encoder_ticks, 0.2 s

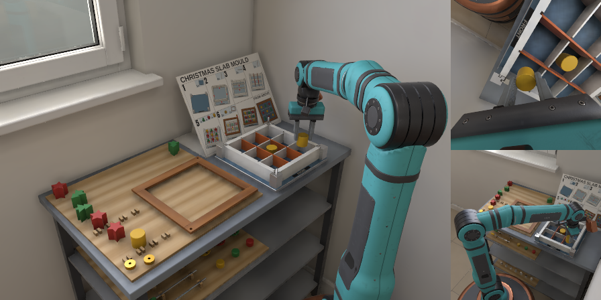R joints 61 -5 111 0 73 7, 318 -471 98, 0 0 -100, 93 37 0, 37. Camera 114 743 753, 32 -80 -51, -93 -38 1
2748,1994,3315,2051,2883,2125,37

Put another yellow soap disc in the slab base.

2748,1997,3315,2047,2878,2129,27
